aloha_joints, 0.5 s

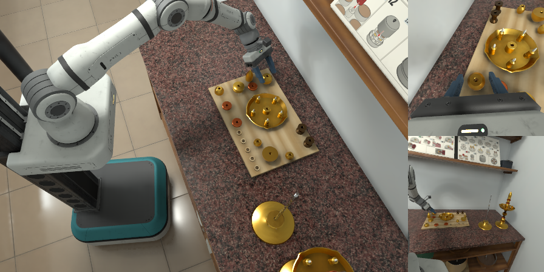R joints -31 72 61 -54 54 -64, 748 238 54, 42 -51 -75, -76 -65 1, 60. Torso joints 605. Base. Camera 456 -515 1060, 2 45 -89, 100 -8 -2
[-0.536, 1.252, 1.064, -0.939, 0.948, -1.121, 0.54, 0.605, 0.000, 0.000, 0.000]

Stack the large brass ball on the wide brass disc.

[-0.537, 1.292, 1.037, -0.948, 0.939, -1.106, 0.54, 0.605, 0.000, 0.000, 0.000]
